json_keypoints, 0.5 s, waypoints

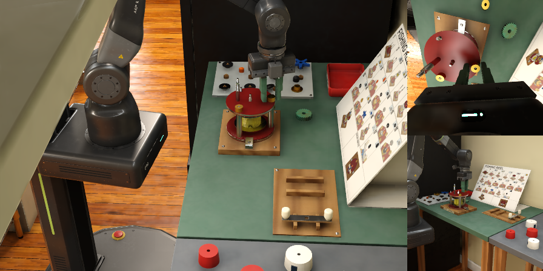R 477 80 116, 0 0 -100, 90 43 0, 27. Base. Camera 729 -1367 1041, -24 78 -58, 96 26 -4
{"arm": {"points": [476.5, 80.7, 236.2, 455.5, 69.9, 116.2, 497.8, 90.3, 116.1]}, "base": [0.0, 0.0, 0.000]}

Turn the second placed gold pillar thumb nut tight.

{"arm": {"points": [476.7, 81.2, 236.7, 478.7, 56.8, 116.9, 475.3, 103.6, 116.5]}, "base": [0.3, -0.3, 0.000]}
